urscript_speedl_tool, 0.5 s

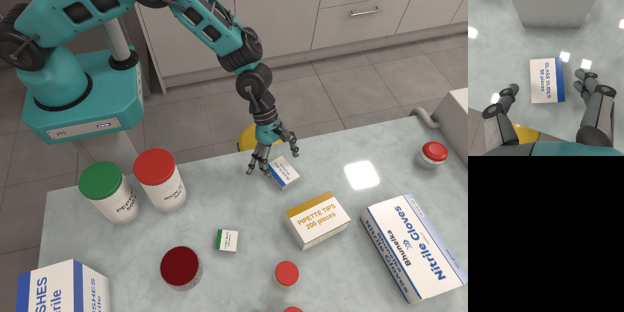R 90 710 438, 29 84 -46, -85 1 -53, 83, tips 0 -50 122, 19 48 123, 0 48 123, -19 85 109. Camera 764, -4 84 54, 100 5 0

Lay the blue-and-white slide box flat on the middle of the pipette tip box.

speedl(in_tool([-0.016, 0.008, 0.060, 0.01, 0.00, -0.01]), a=5)
rq_move(90)
set_thumb([0.000, 0.006, 0.001])
set_index([0.000, -0.016, 0.000])
set_middle([0.000, -0.016, 0.000])
set_ring([0.000, 0.000, 0.000])
